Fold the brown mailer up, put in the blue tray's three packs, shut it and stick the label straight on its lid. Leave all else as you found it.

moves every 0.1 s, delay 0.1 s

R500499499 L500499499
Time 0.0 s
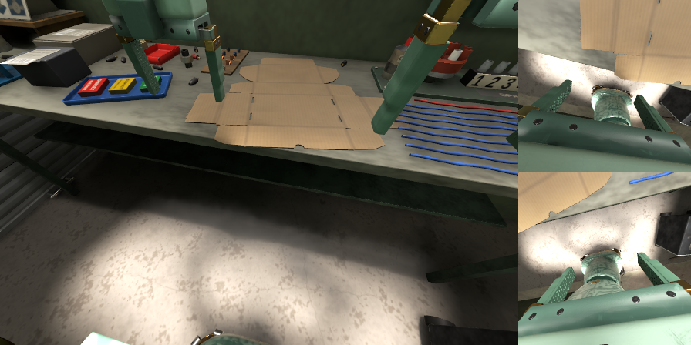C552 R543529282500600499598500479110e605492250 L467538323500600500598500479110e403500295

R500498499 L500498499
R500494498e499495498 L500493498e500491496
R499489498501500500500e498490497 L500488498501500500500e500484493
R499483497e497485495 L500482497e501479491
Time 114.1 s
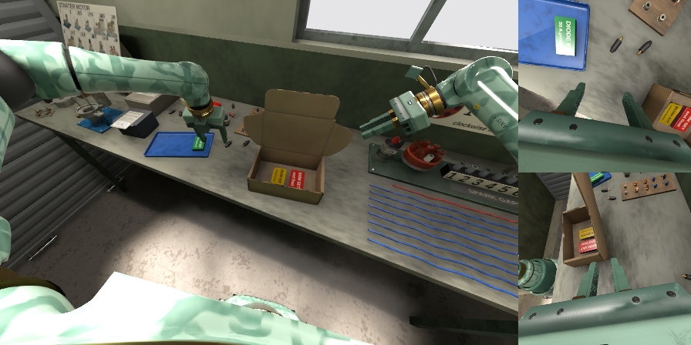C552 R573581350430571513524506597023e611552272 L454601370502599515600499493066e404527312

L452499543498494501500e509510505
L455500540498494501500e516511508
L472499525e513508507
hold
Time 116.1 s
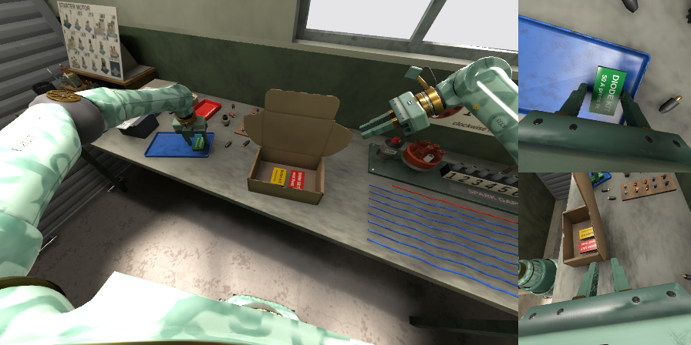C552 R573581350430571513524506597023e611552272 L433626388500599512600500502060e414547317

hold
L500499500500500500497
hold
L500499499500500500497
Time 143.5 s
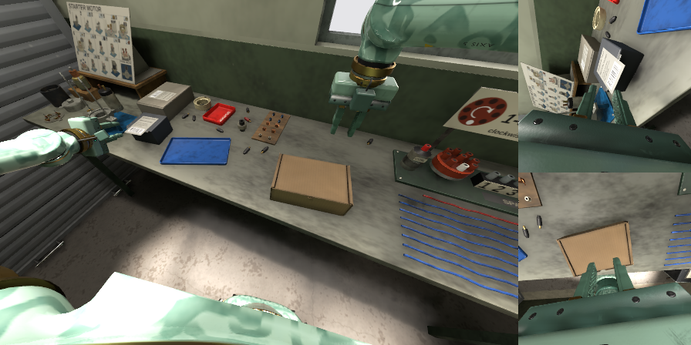C552 R549571336500600500597500475030e593509280 L371599377504541591498591459029e364542264

L499510501507498499500
L500510504508504499500
L501511505508509499500
L502511505507512499500
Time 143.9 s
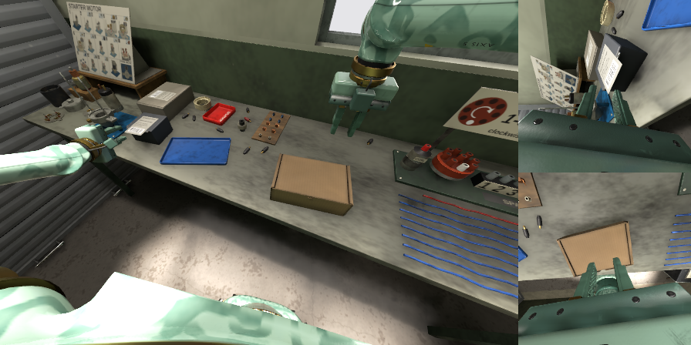C552 R549571336500600500597500475030e593509280 L371604379507530595498595470029e366542270

L503514504507514499500
L504514504508515499500
L504509502505511499500
hold
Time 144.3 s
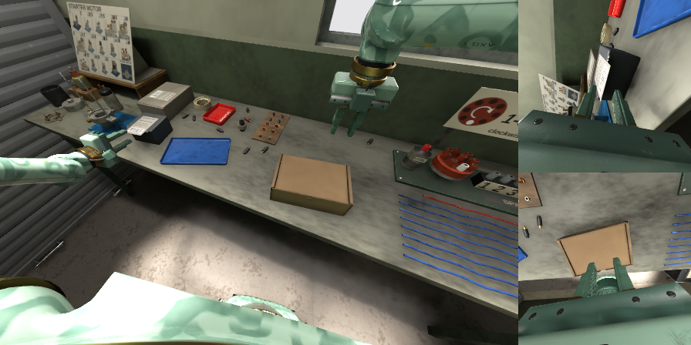C552 R549571336500600500597500475030e594509279 L372609380526521594495598480029e371544281

L500499499
hold
L501500502
L503499510e503504504
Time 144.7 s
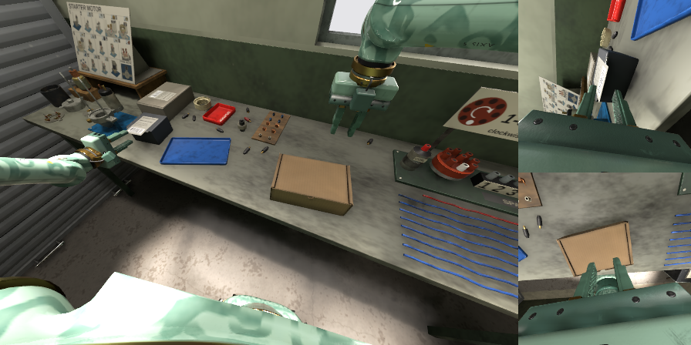C552 R549571336500600500597500475030e593509280 L373609380526521594494598480029e371544282

L505499517e506508509
L505500516e507507510
L504500512e506504508
Le503502504
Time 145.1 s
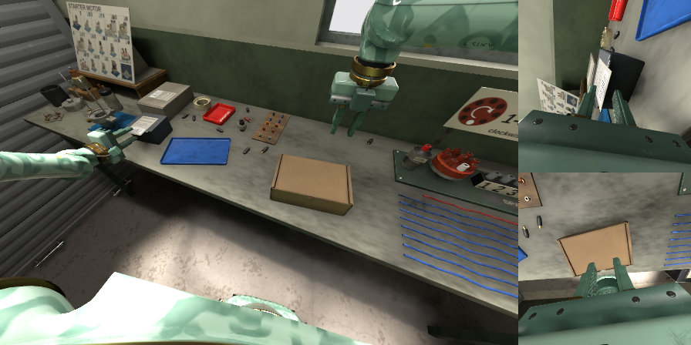C552 R549571336500600500597500475030e593509280 L374609387526521594494598480029e374547285

L500499501
hold
L500499499500500500470
hold
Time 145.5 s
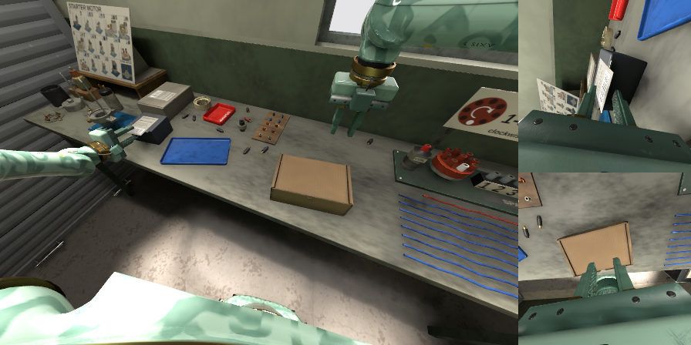C552 R549571336500600500597500475030e593509280 L374609387526521594494598480021e374547286

L500499500
hold
L500504500
Le499502497
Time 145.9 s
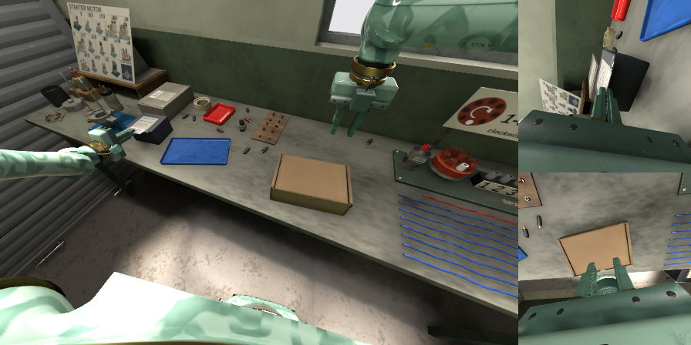C552 R549572337500600500597500475030e593509280 L374608388526519595495598481000e374547286

hold
hold
hold
Le499502497
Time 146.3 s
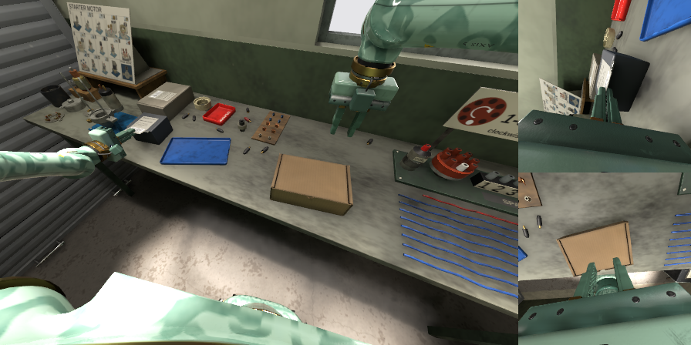C552 R549571337500600500597500475030e593509280 L374608388526519595495598482000e374548285

hold
hold
hold
L500500499
L500496499
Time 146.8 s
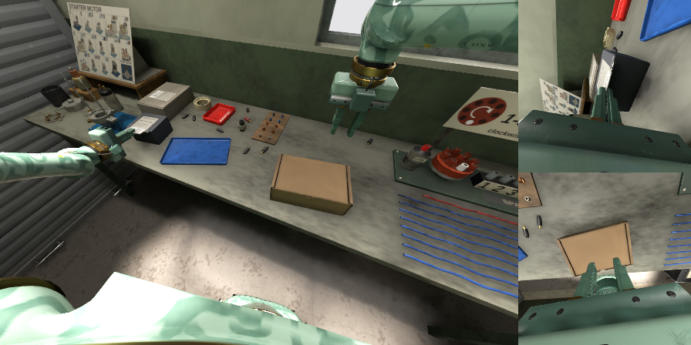C552 R549571337500600500597500475030e593509280 L374608388526519595495598481000e373548284

L500490497
L499483495e490496484
L498479492
L498476492500501500500
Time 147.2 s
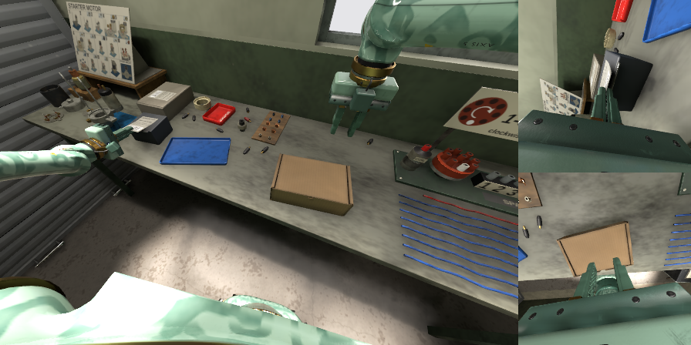C552 R549571336500600499597500475030e593509280 L374603386526521594494598480000e369546278

L503465495498504501500
L509459495496507501500
L522468490496508501500
L536484485496509502500
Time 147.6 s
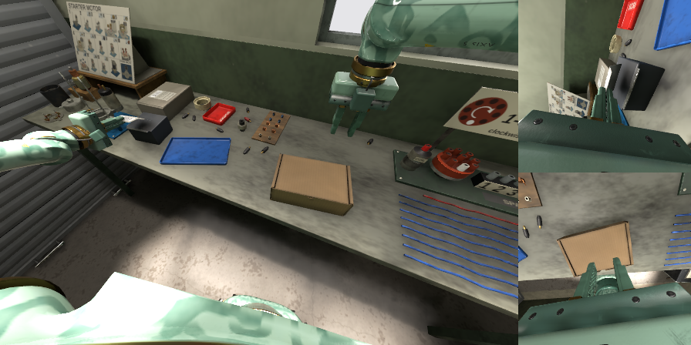C552 R549571336500600499597500475030e593509280 L376589384531525592492597477000e365541268

L546495482496509502500
L551499480496508501500
L553500479497508501500
L553501479497508502500
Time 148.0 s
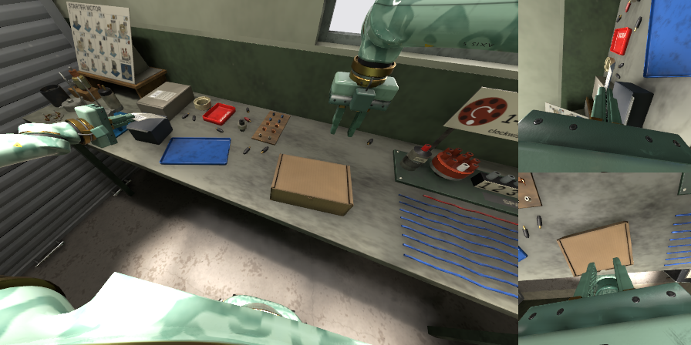C552 R549571336500600499597500475030e593509280 L396587376541531586487595472000e363541263

L552502479497507502500
L551501480497506501500
L543501486498505501500
L535501493499504501500
